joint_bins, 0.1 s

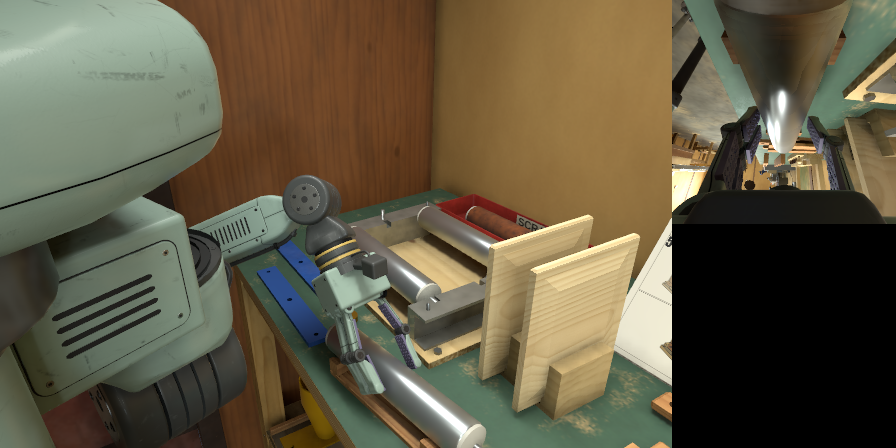R joints -87 72 76 140 62 85 46, 489 -46 39, -12 -63 -77, 98 -19 0, 60. Torso joints 609. Base. Camera 104 -343 477, 65 64 -42, 68 -73 -6

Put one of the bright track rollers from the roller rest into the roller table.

128 127 131 130 131 126 127 128 128 128 128 128
